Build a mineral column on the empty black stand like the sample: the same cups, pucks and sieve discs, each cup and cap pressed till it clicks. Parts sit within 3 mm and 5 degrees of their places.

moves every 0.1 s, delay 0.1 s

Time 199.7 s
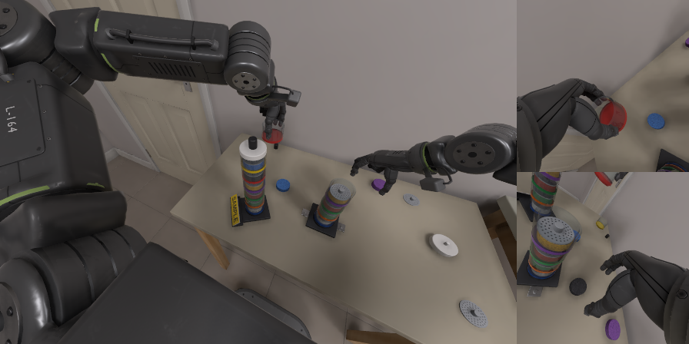C549 R572591321500600500444500583067t512500604i520579605m505579605r491534556l482533550e617529237 L514566341500600500456500410048t513490605i520430606m505429605r491465547l482465543e427516320

L554501451e563462494
L553503450e565469492
L552503448e566475490
L551504448e567474480
L547504450e562477477
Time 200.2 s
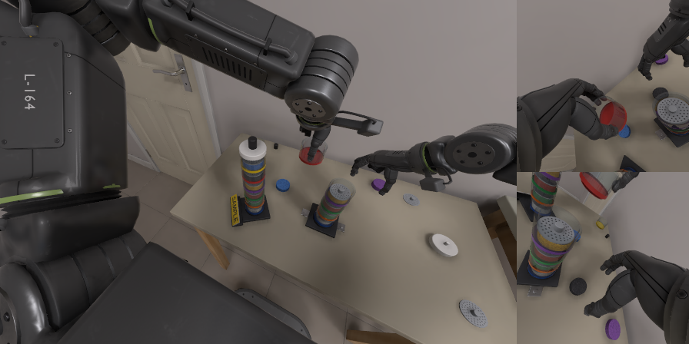C549 R572591321500600500444500583067t512500604i520579605m505579605r491534556l482533550e617529237 L536567321500600500456500410048t513490605i520430606m505429605r491465547l482465543e453502315

L540503456e553484478
L530504466e540492485
L518506479
L508507489
L502507496
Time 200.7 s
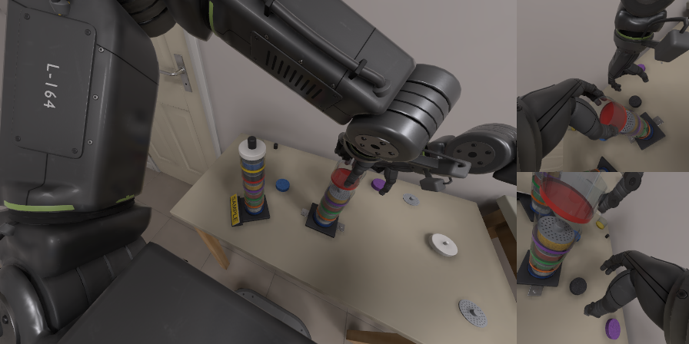C549 R572591321500600500444500583067t512500604i520579605m505579605r491534556l482533550e616529237 L548570309500600500456500410048t513490605i520430606m505429605r491465547l482465543e469498309

hold
hold
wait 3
L498500500
L497500500
hold
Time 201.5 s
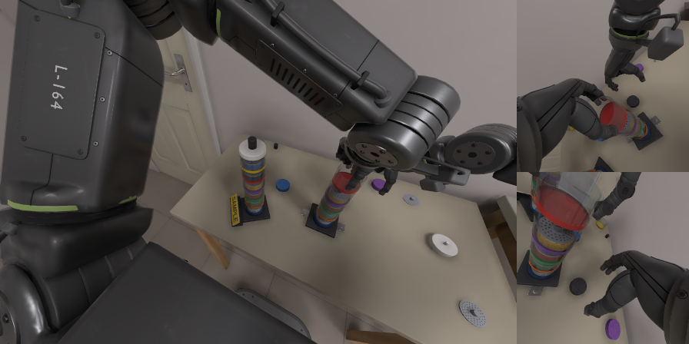C549 R572591321500600500444500583067t512500604i520579605m505579605r491534556l482533550e617529237 L548571308500600500456500410048t513490605i520430606m505429605r491465547l482465543e470499309

hold
hold
hold
L499501500
L500504500
L500507500
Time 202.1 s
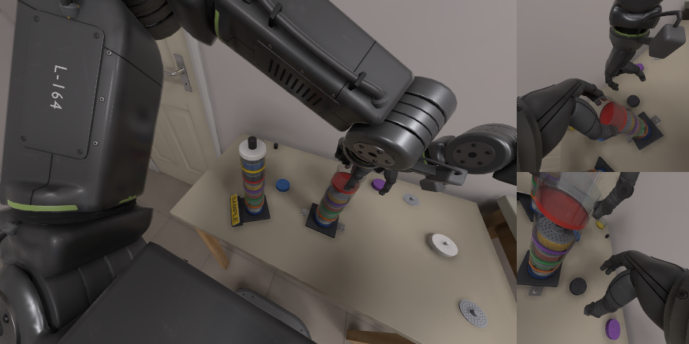C549 R572591321500600500444500583067t512500604i520579605m505579605r491534556l482533550e617529237 L548572309500600500456500410048t513490605i520430606m505429605r491465547l482465543e470499310

L500509500
L499508499
L499507499
hold
Lt504460486m500522494r500499499
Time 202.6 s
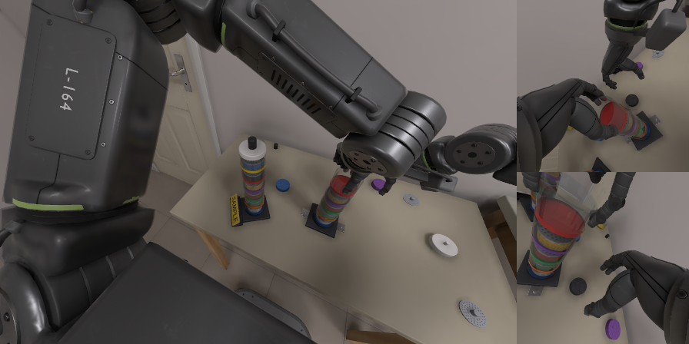C549 R572591321500600500444500583067t512500604i520579605m505579605r491534556l482533550e617529237 L548575309500600500456500410048t513490605i520430606m505429605r491465547l482465543e471500310

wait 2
L499502500
L499503500
hold
L499504500
L499505500
L499506500500500501500
hold
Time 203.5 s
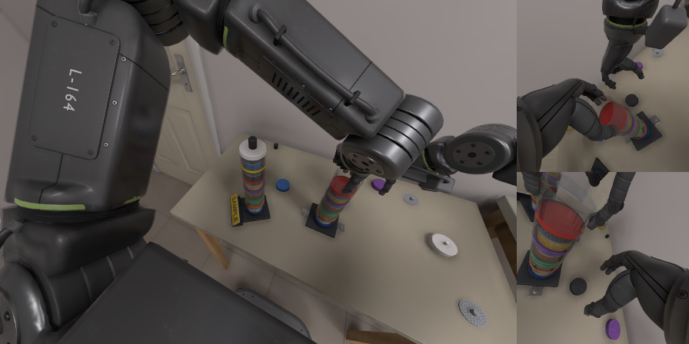C549 R572591321500600500444500583067t512500604i520579605m505579605r491534556l482533550e617529238 L548575309501600500456500410048t513490604i520430605m505429605r492464547l482465543e472500311

L498506500
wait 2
L499507500
L499508500
L499509500
L499510500
hold
L499509500
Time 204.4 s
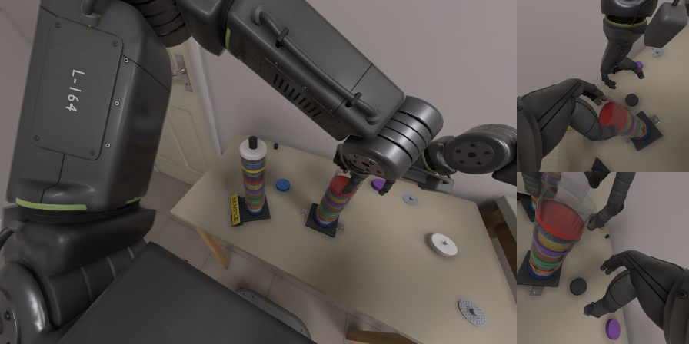C548 R572591321500600500444500583067t512500604i520579605m505579605r491534556l482533550e617529238 L549576309500600500456500410048t513491604i520431605m505430605r492464547l482465543e473501311

L498504500
L498500500
L498499500
hold
hold
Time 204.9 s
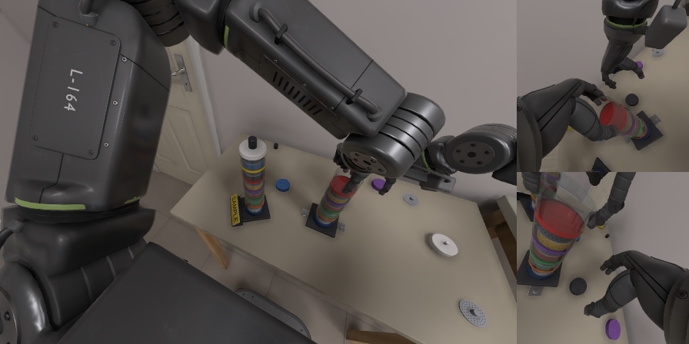C549 R572591321500600500444500583067t512500604i520579605m505579605r491534556l482533550e617529237 L548575309500600500456500410048t513491604i520431605m505430605r492464547l482465543e472500311

hold
L499502499t504457485i498522496m499522494
L499503500
L499504500t504456484m500523493
L499505500
L499506500
L499507500
L499508500
L499509500
L499510500
L499511500
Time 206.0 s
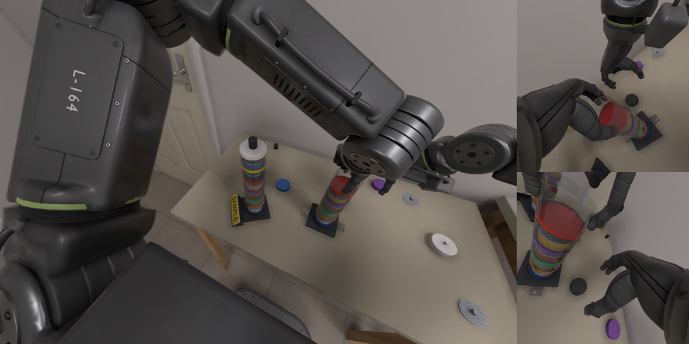C548 R572591321500600500444500583067t512500604i520579605m505579605r491534556l482533550e617529238 L549575309500600500456500410048t512491604i521431605m506430605r492464547l482465543e473501312

L499512500
L499512501
hold
L499510501
L499505500e501499498
L498499500
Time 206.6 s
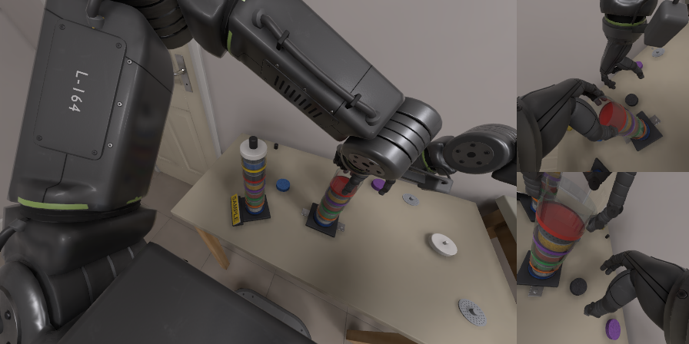C548 R572591321500600500444500583067t512500604i520579605m505579605r491534556l482533550e617529238 L549576310500600500456500410048t512491604i521431605m506430605r492464547l482465543e473501312

L498498500
hold
hold
hold
hold
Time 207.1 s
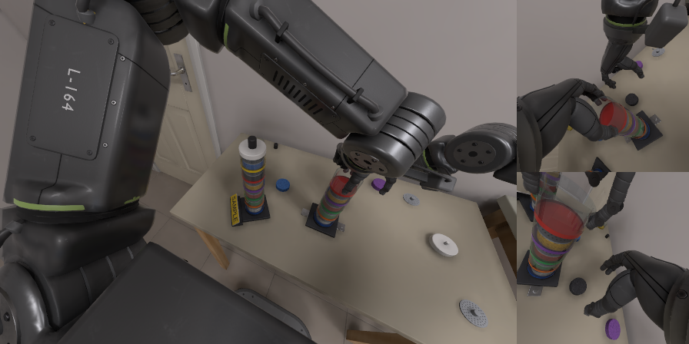C549 R572591321500600500444500583067t512500604i520579605m505579605r491534556l482533550e616529237 L548575309500600500456500410048t512491604i521431605m506430605r492464547l482465543e472500310

hold
L499499499t502476496i499511499m499512498
L499498499t499500500i500501500m500501500
Lt500501500i500499500m500499500
L499498500t500501500i500498500m500499500
Lt500501500i500498500m500498500
Lt500501500i500498500m500498500
Lt500508499i500493500m500492500r500501503l500500501
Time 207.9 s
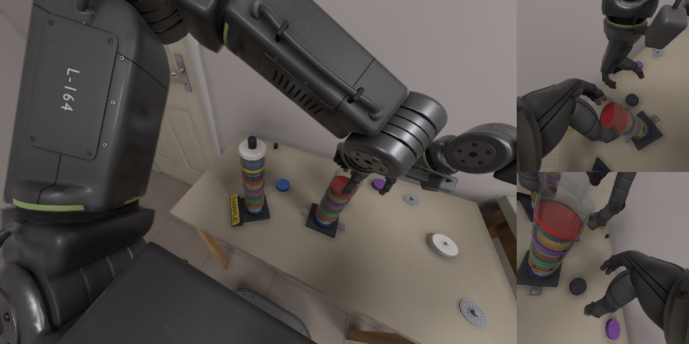C549 R572591321500600500444500583067t512500604i520579605m505579605r491534556l482533550e616529237 L548574309500600500456500410054t512495604i521428605m505427605r492464547l482465543e472500310

Lt500508500i499491500m500491500l500502505
Lt501505500i499495500m500495500r500501506l500501503
Lt501500501i499500500m500500499r500500504
R498500500500498500500t500502500i500498500m500499500 L498494499i500501500m500502500r500500502l501501502
R496502502500496500500t500511501i500494501m500495500r500500499l500500499 L498485499500500499500t500499500r500500502l501501503
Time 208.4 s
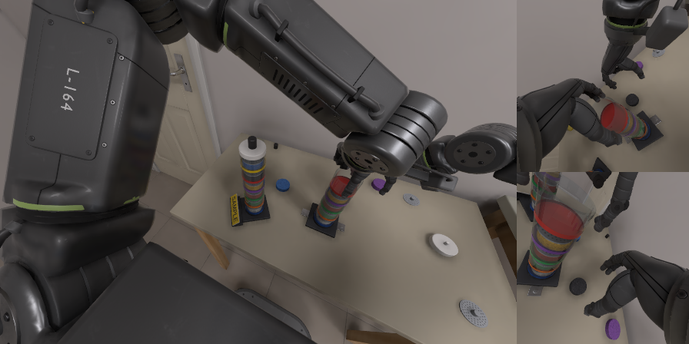C549 R572591321500600500444500583067t512500604i520579605m505579605r491534556l482533550e617529237 L548574309500600500456500410068t513501605i520421605m505420605r492465553l481466546e471500310

R494508504500491500500t500503500i500498500m500499500r501500500l500500501 L493477505
R493515506500487500500t500510500i500495500m500495499r500500499l500500499 L484473516r500500502
R491522508500483500500t500496500i500502500m500501500r500500501l500500501 L472477530l500500501e460500508
R491528509500480500500t500495500m500501500 L462486543r500501501e450506513
R490531509500478500500 L455496551e445513516
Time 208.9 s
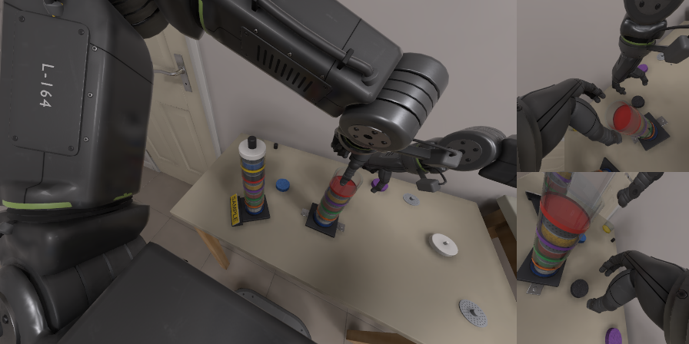C549 R570596323500600500432500573057t512506605i520575606m505576605r492534555l482533550e616536243 L543566315501600500456500410067t513500604i520421605m505421605r492466555l482467550e459499312

R491532508500477501500 L451503554e444519516
R492531507501478501500 L451508555e445524515
R494527505501481500500 L451512554e448527512
R495522503501485500500 L454514550e454527510
R497516502500490500500 L459515544e462525507
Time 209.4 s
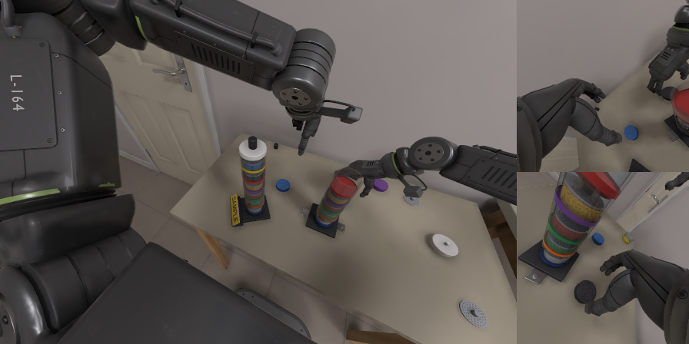C549 R567608326500600500413500550062t512502605i520576606m505577605r492534556l482533551e615547250 L524568337501600499456500410067t513500604i520421605m505421605r492466555l482467550e437508317

R498511500 L468514534e472522506
R499508499500498500500 L478513524e481519506
L487510514e489515506
R501502499
hold
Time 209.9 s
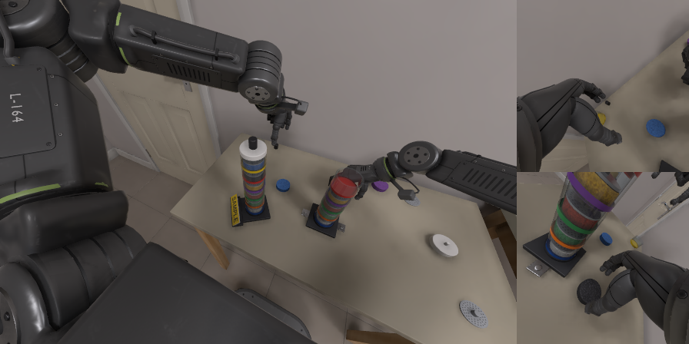C549 R566613326500600500410500544062t512502605i520576606m505577605r492534556l482533551e614550252 L514574349501600500456500410067t513500604i520421605m505421605r492466555l482467550e428515319

R500500499
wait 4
L501499499
hold
hold
hold
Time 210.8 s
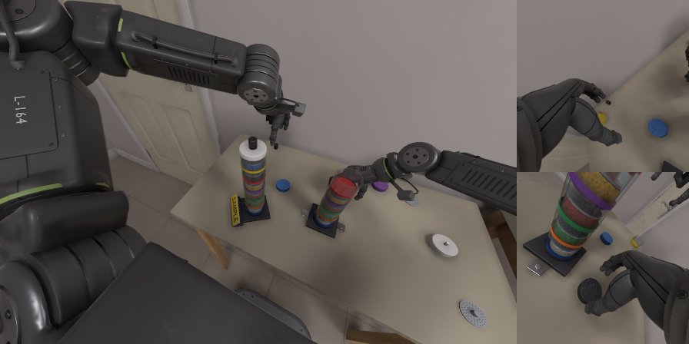C549 R566613327500600500410500544062t512502605i520576606m505577605r492534556l482533551e614550252 L514574349500600500456500410067t513500604i520421605m505421605r492466555l482467550e428516320

hold
R500509499t500503500i500497500m500495500
R501518499
R501521499501500499500i500497500m500495500
R501517499t500503500i500497500m500495500
R500510499i500497500m500495500
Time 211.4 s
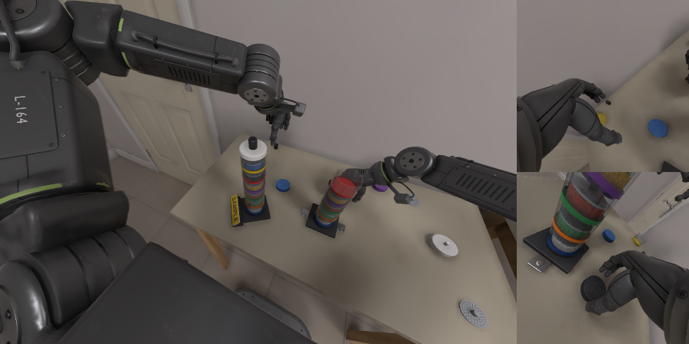C549 R567618327500600500410500544055t513505605i520573606m505571605r492534556l482533551e614553252 L514574349500600500456500410067t513500604i520421605m505421605r492466555l482467550e428516320

Rt500502500i500497500m500495500
Rt500503500i500496500m500495500
Rm500495500
Rt500503500i500496500m500495500
Rt500499500i500495500m500499500
